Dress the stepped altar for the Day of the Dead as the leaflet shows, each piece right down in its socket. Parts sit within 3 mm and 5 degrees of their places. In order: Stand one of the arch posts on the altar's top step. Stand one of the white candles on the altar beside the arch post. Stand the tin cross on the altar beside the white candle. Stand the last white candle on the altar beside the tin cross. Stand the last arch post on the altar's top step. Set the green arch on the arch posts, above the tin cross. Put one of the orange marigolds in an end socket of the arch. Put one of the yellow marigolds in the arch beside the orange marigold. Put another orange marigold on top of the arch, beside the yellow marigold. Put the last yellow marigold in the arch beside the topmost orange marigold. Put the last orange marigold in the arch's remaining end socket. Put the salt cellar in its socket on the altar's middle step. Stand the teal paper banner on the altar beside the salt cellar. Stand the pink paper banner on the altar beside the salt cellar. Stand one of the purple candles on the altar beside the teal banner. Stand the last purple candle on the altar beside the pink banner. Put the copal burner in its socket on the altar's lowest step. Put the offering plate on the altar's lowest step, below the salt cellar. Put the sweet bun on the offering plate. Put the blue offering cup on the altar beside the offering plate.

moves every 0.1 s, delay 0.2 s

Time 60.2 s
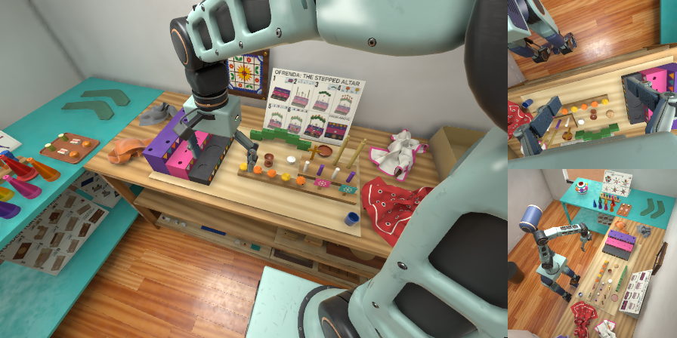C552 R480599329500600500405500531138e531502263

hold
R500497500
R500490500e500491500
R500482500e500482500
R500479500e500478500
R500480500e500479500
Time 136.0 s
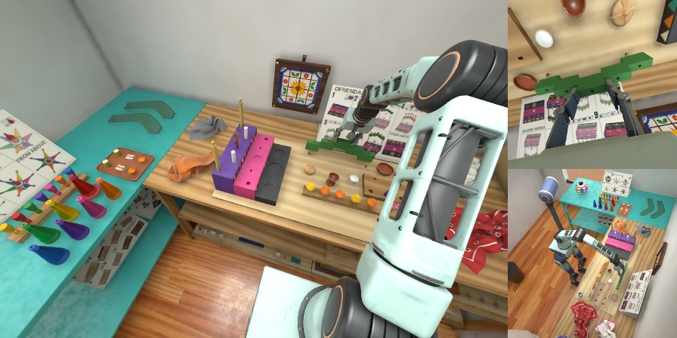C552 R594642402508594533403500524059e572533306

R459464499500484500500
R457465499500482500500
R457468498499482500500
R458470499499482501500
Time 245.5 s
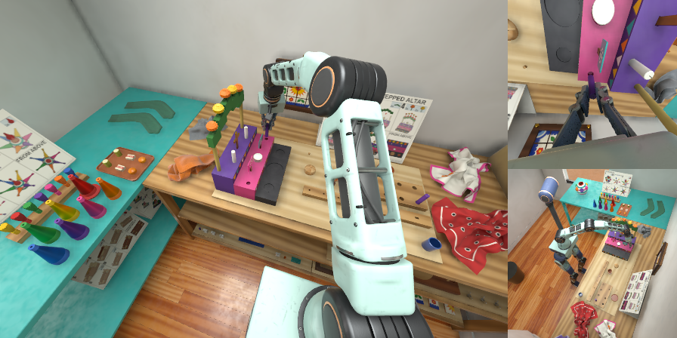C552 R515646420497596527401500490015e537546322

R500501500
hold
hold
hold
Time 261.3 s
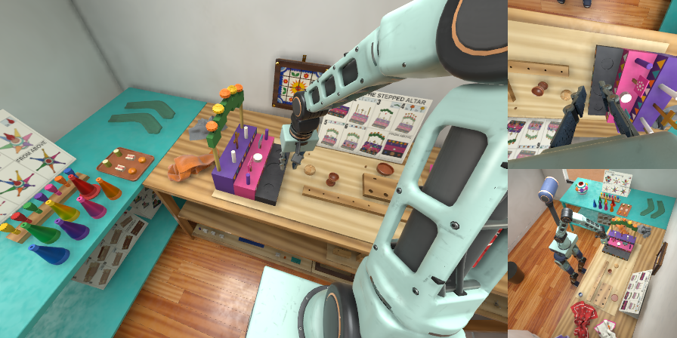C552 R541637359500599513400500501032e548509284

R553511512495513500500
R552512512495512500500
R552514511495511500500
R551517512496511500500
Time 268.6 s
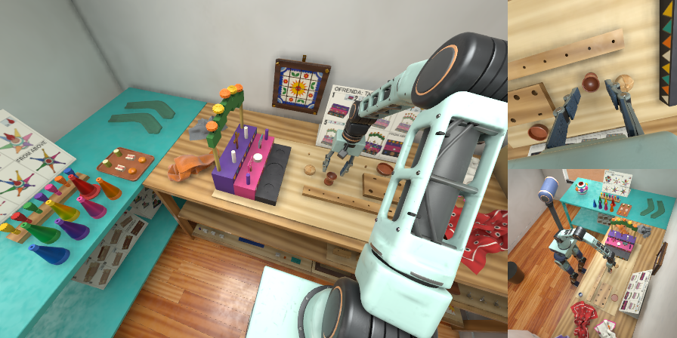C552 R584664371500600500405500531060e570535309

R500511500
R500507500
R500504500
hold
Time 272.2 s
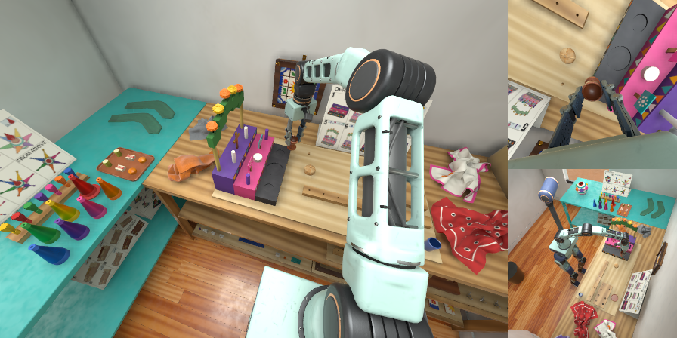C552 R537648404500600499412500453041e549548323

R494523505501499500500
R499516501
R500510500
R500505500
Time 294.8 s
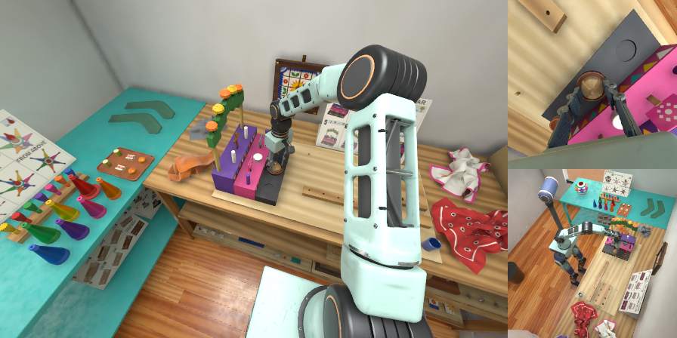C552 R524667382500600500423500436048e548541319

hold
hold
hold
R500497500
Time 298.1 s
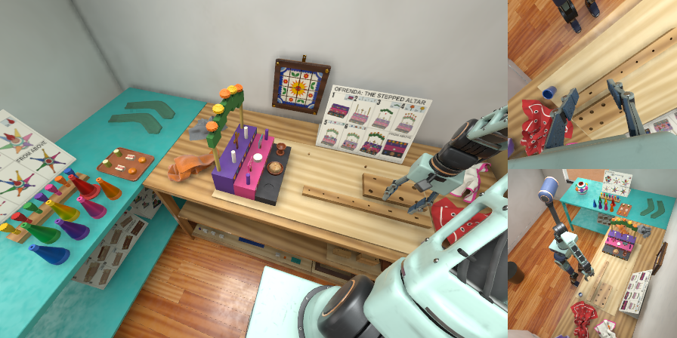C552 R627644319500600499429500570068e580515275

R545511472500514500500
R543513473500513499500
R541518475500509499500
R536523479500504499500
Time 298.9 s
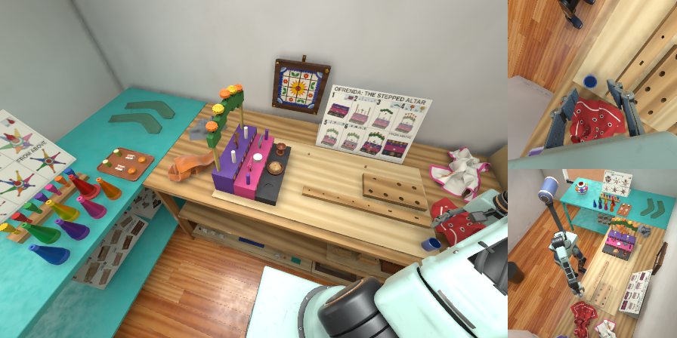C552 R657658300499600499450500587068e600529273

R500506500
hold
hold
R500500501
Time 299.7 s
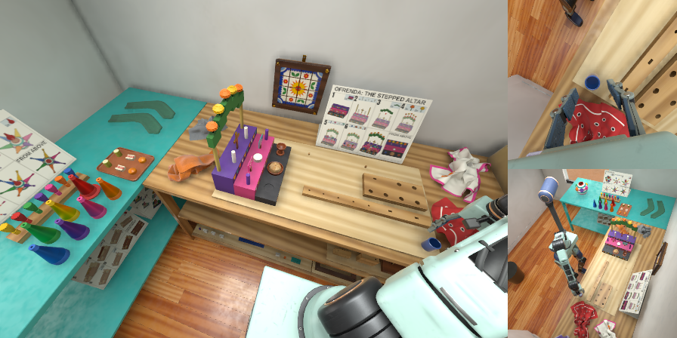C552 R658662300500600499450501586068e602531274

R499511500
R499517500
R500521500
R500520500
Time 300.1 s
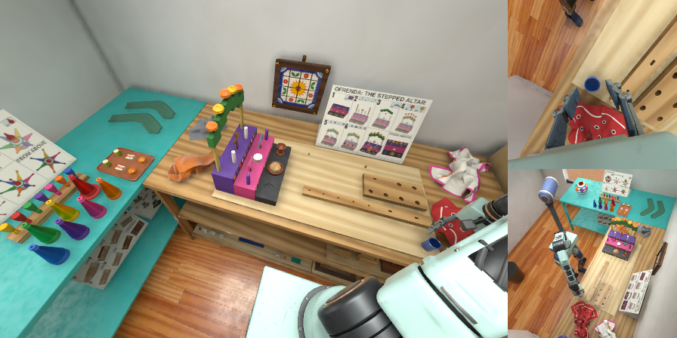C552 R658667300500600499450501586058e603533275

R500516500
R500510500
R500506500
R500503500
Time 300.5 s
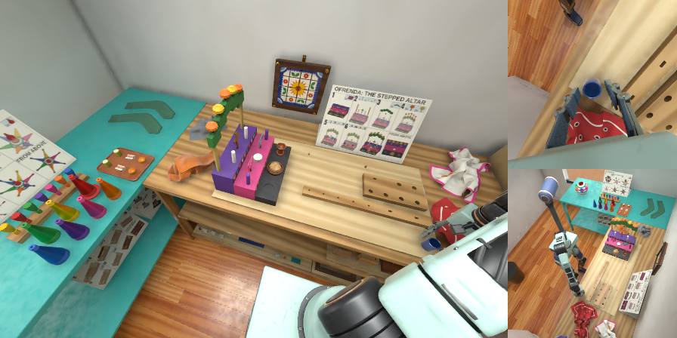C552 R658674300500600499450501586058e606537276

R500502500
hold
hold
hold
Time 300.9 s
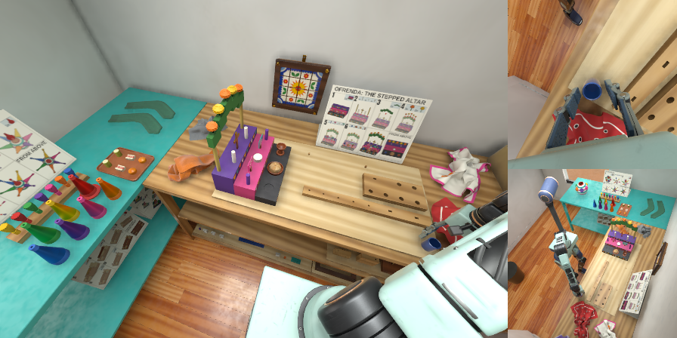C552 R658675300500600499450501586058e606538277

hold
hold
R500500500500500500478
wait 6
R500500500500500500495
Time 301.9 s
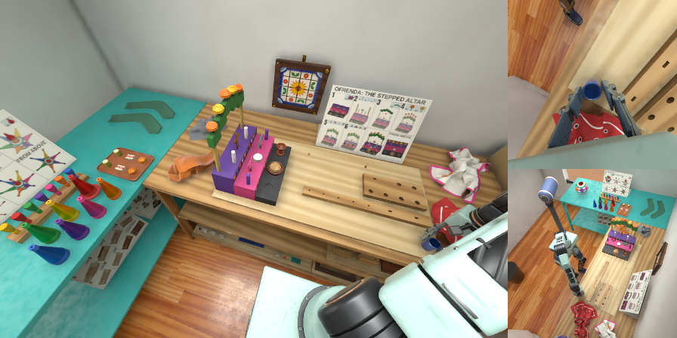C552 R658675300500600499450501586039e606538277

R500497500500500500495
R500491500
R495486502
R485483506
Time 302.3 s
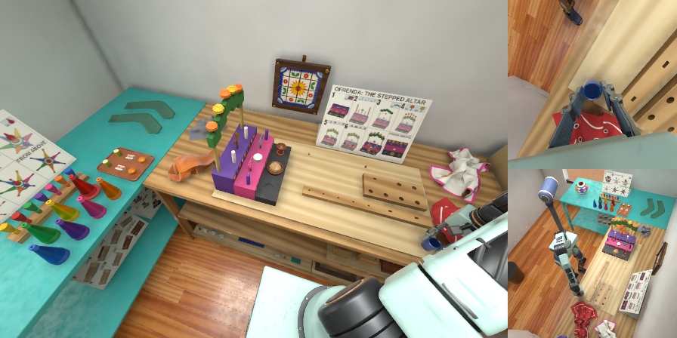C552 R658674300500600499450501586039e606537276

R473482511500497500500
R461483516500492500500
R454485519500489501500
R452487519500487501500
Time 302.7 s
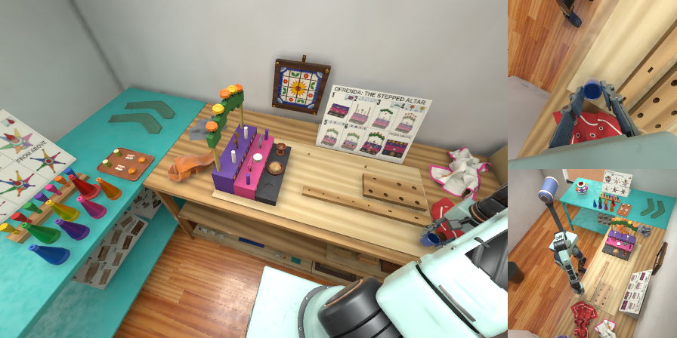C552 R647666305501600500445501583039e597528277

R451489520500485501500
R450491520499484501500
R451492520499484500500
R452493519500483500500
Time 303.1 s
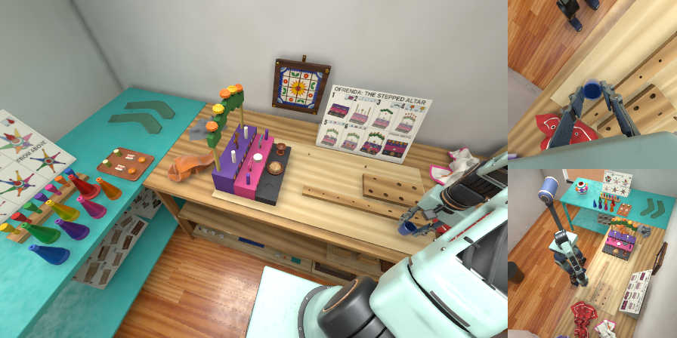C552 R628661312500600500430500572039e586520280

R452493519500482501500
R452494519500482501500
R452495519500482501500
R454495519500482501500
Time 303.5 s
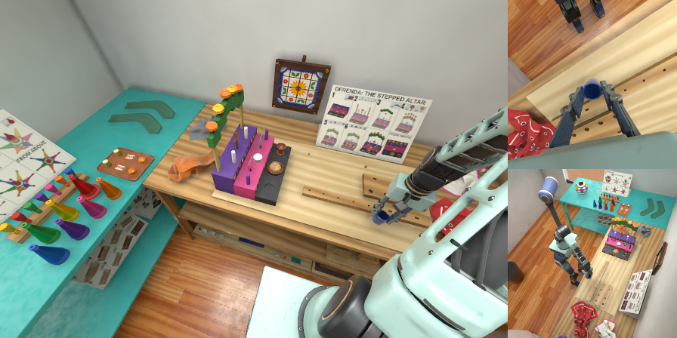C552 R604658322501600500412501548039e575515282

R454495519500482501500
R454496518500482500500
R452496519500482500500
R452496519500482500500
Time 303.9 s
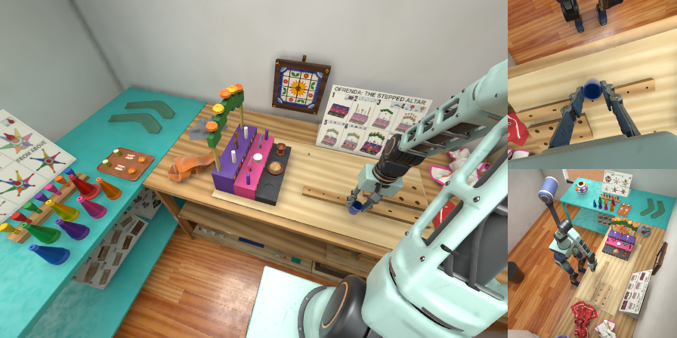C552 R584656330501600500402501522039e566513284

R453497519500482501500e488500507
R452497520500482501500e489502508
R450498521500482501500
R449499520500483500500
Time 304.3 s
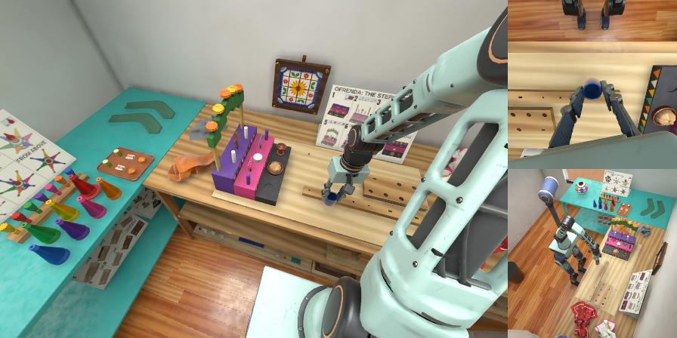C552 R565654338501600500400501498039e559513288

R450499520501484500500
R450500519501486501500
R451501520500487501500
R449503521500489501500
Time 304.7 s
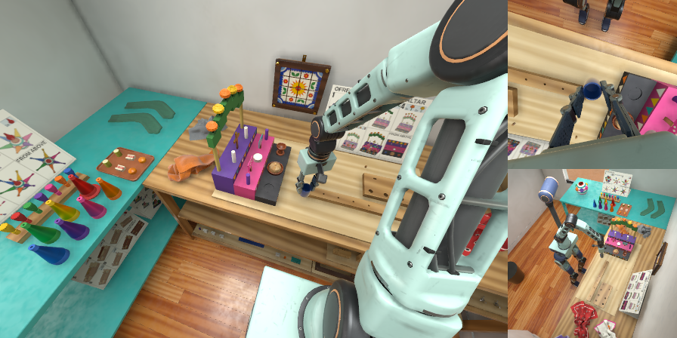C552 R541654348501600500404501470039e551515294

R453506519500492500500
R459509515
R470512511
R485514506501500501500
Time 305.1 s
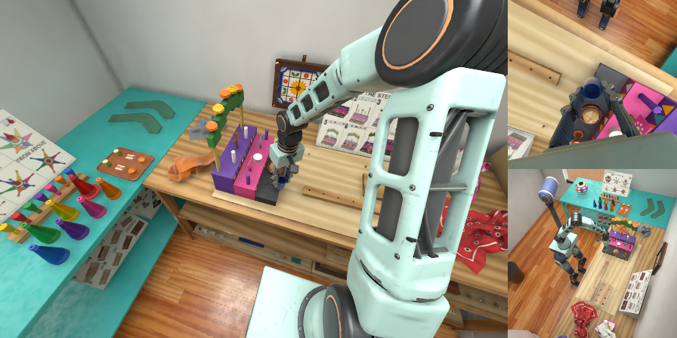C552 R520656356502600499409501459039e543521303

R495514503
R499510501
R500506500
R500502500
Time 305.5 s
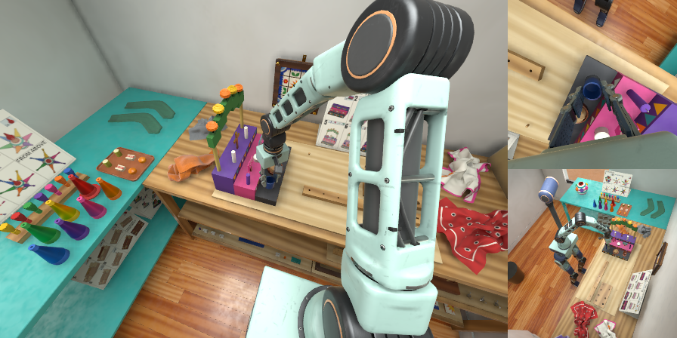C552 R516662358501600500409501459039e540525307

hold
hold
R500500500
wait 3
R500501500
R501503499
R501504499
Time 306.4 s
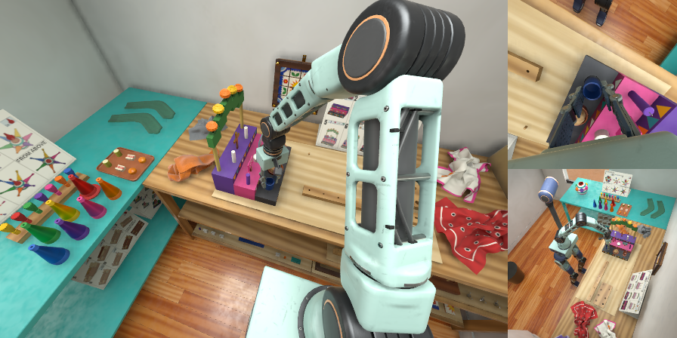C552 R516663358501600500409501459039e540525307

R500504500
R500505500
R500506500
R500505500
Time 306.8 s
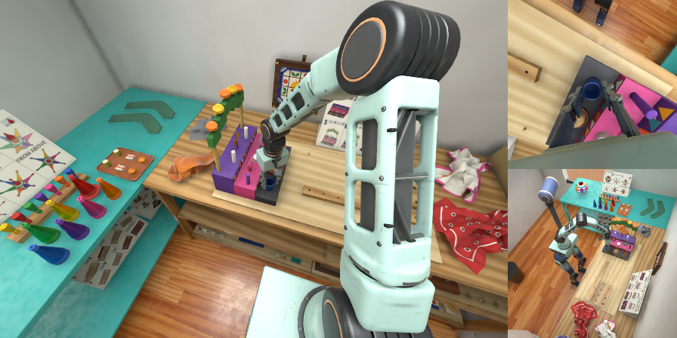C552 R516665357501600500409501459039e540526308

R500503500
hold
hold
hold
R500501500500500500519
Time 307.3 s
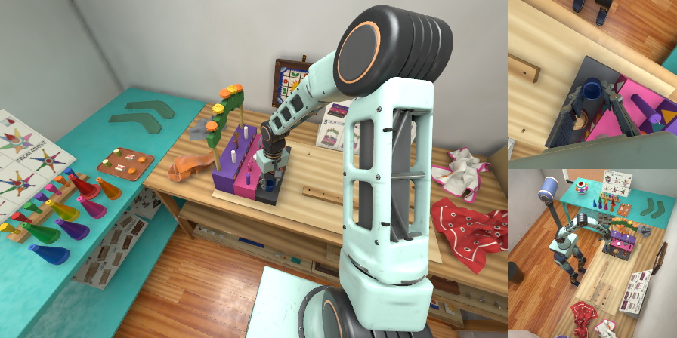C552 R516666357501600500409501459039e539527309

hold
hold
hold
R500497500
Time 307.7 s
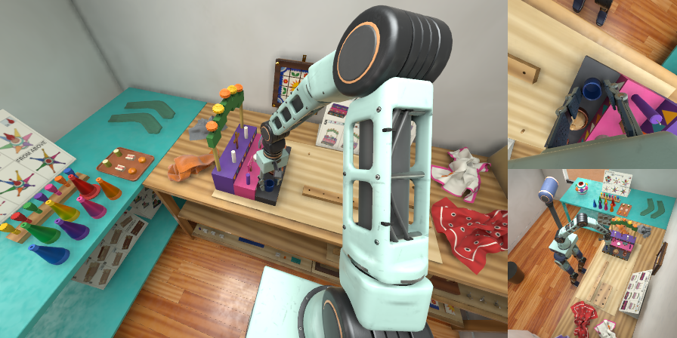C552 R516666357501600500409501459058e539527309

R500493500
R500486500
R500479500
R498476494
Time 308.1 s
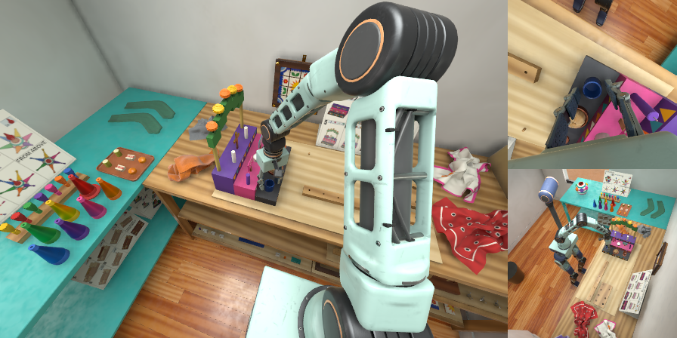C552 R516662357501600500409501459058e540525307

R494477483
R491481472
R489485466
R489489465
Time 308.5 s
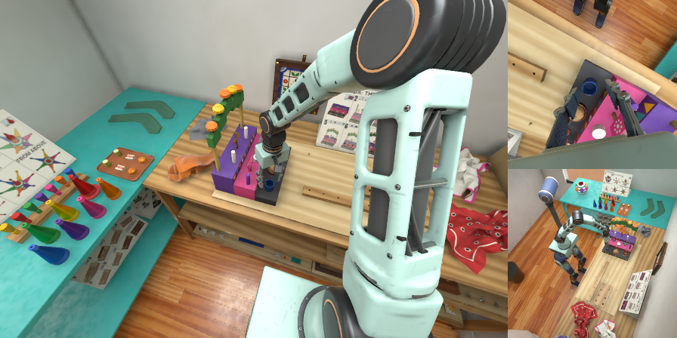C552 R513653349501600501409501459058e540518298

R490492470
R491494473
R491496472
R492497475
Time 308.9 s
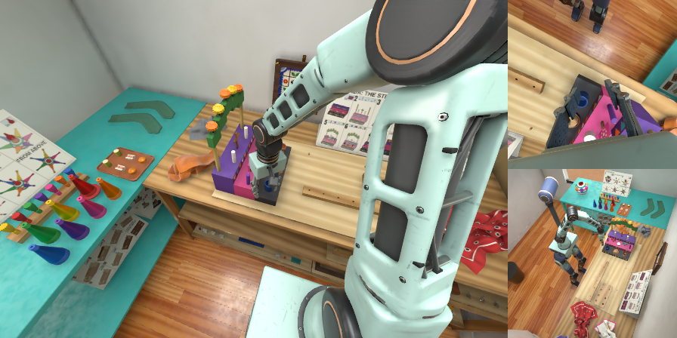C552 R509649335501600501409501459058e537511289

R494498483
R497499491
hold
hold
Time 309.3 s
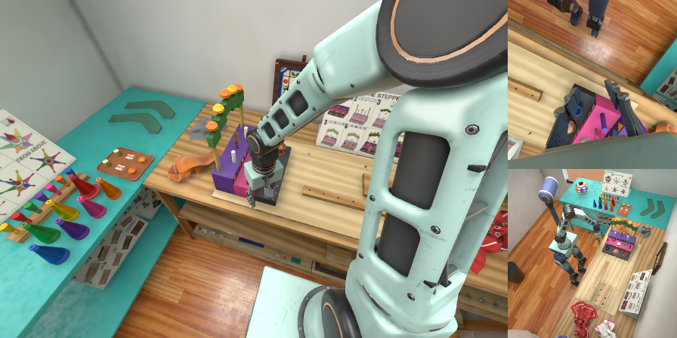C552 R507648329501600501409501459058e536509284

hold
R498496502500500500487
R495490505
R490480509501503501500
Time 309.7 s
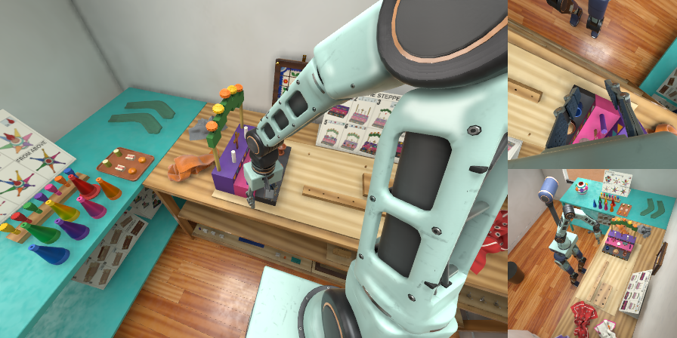C552 R506647329501600500409501459057e536509284

R486471513503506501500
R481464515504509501500
R478459517505511502500
R477457518506513502500
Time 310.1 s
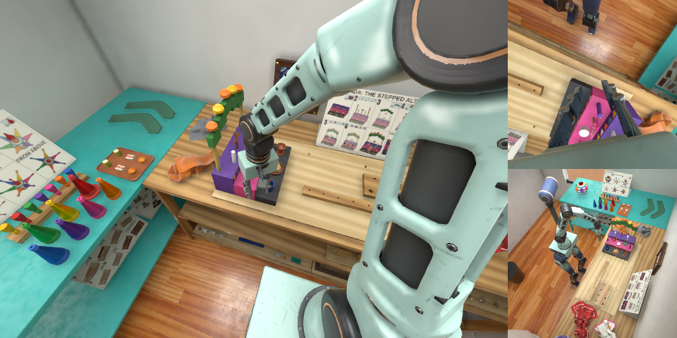C552 R499634335500600505405501469045e535506278

R477457517507515502500
R477460516507515502500
R477461516508515501500
R477461517508515500500
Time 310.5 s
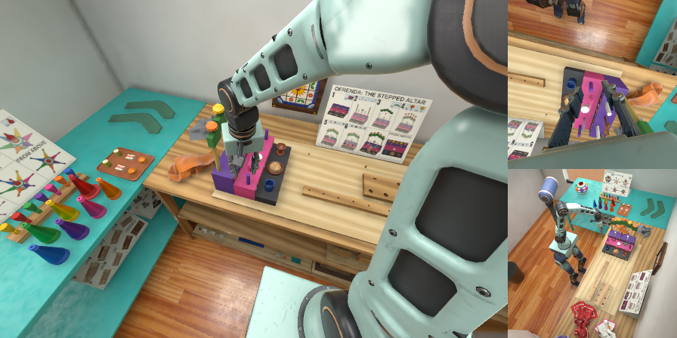C552 R489615343499599516400501491045e533503269

R478462517507515500500
R478461519508516500500
R478462521508516499500
R477463525508515499500
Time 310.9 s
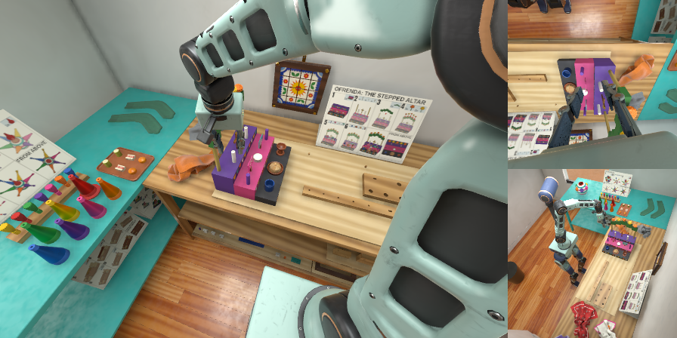C552 R481600349504597526401501512045e530503267

R478466530507514499500
R482470537506513498500
R486477541506511498500
R491489545505508498500
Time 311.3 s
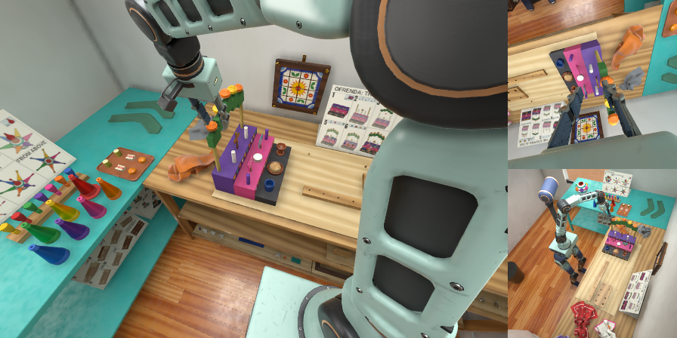C552 R472584362513593534406501533045e523507276

R498503542503505499500
R502516532
R505523520
R505522511e503505510
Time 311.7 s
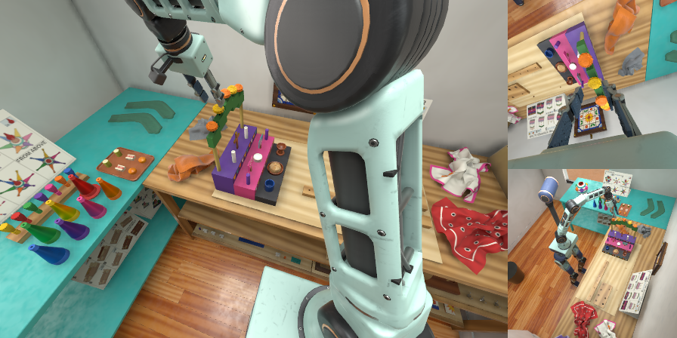C552 R470584379517592536409501542045e516515288

R504518508
R502512505
R501508503
hold
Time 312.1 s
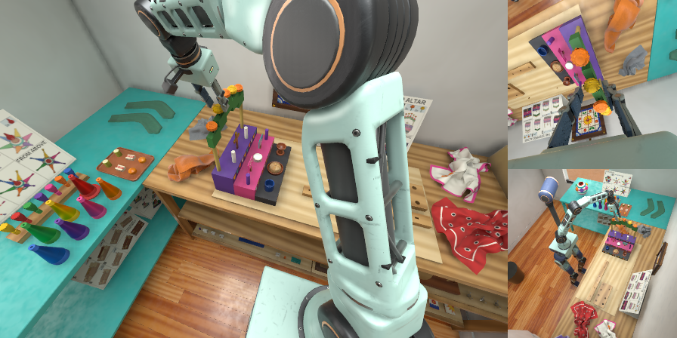C552 R471592383517591537409501541045e516517291

R501502501
hold
hold
hold
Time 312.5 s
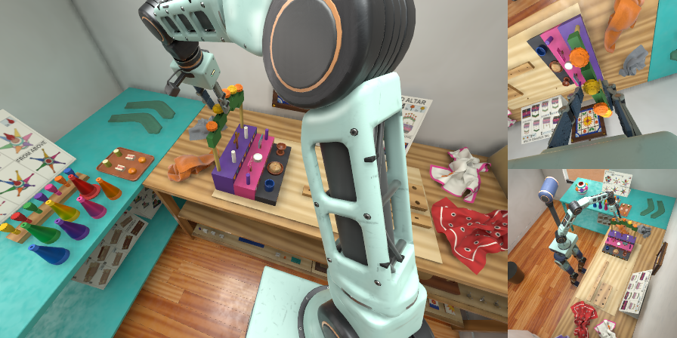C552 R471593383517591537409501541045e516517292

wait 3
R499499499
R499495497
R498488495
R496479490
R493472484
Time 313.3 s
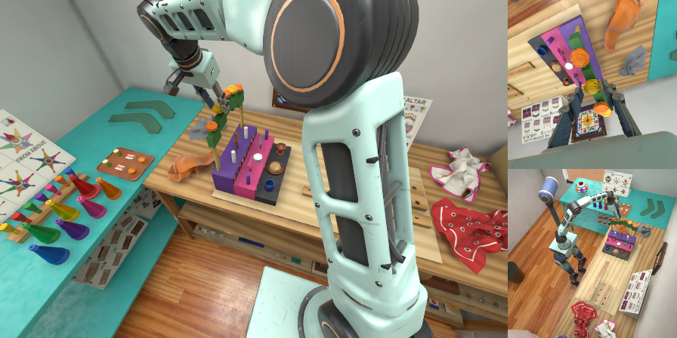C552 R471590382517591537409501541045e516516291

R491473476
R490478470
R490485468
R492490471
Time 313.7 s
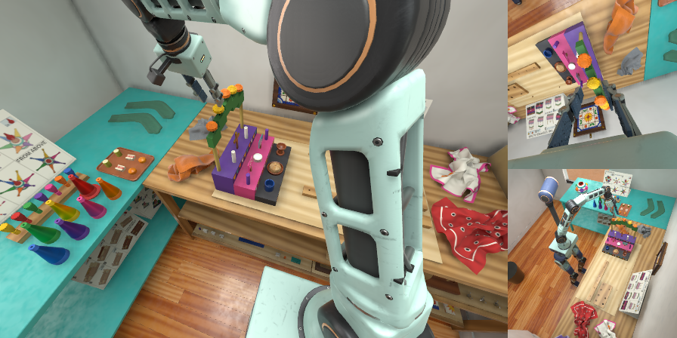C552 R467578371517591537409500541045e517512284

R494494477
R496497485
R498499493
hold
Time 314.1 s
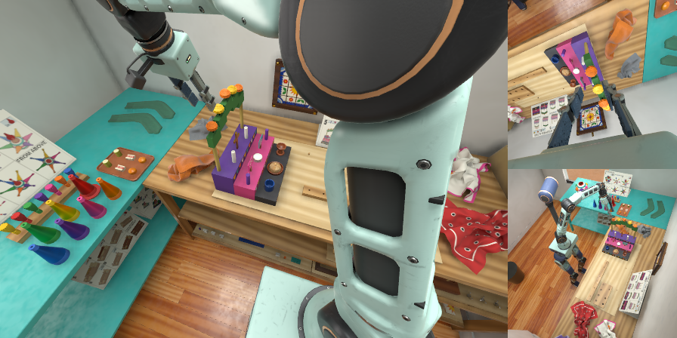C552 R464576362517591537409500541045e518509278

R500500500
hold
hold
hold
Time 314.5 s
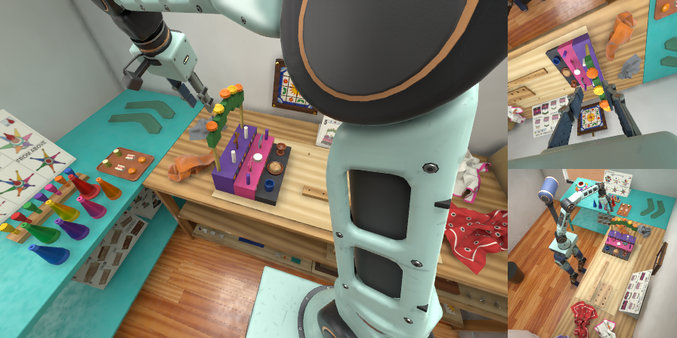C552 R464576362517591537409501541045e518509278

hold
hold
hold
hold
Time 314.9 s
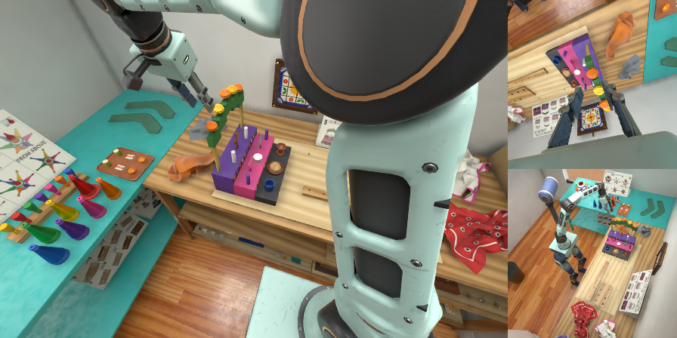C552 R464576362517591537409501541045e518509278

done
